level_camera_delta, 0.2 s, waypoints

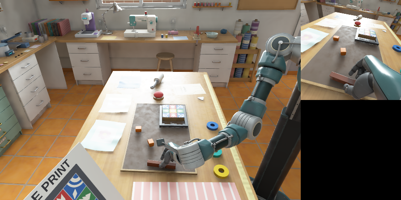R 38 661 563, -46 89 8, 18 0 98, 14, tips 15 27 125, 15 67 125, 7 44 75, -10 40 66, -22 39 60. Base. Camera 702, -1 54 84, 100 2 0

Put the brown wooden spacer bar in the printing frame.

R498509500500500500492t500506500i500496500m499500499r500500500l500500500 B500501500
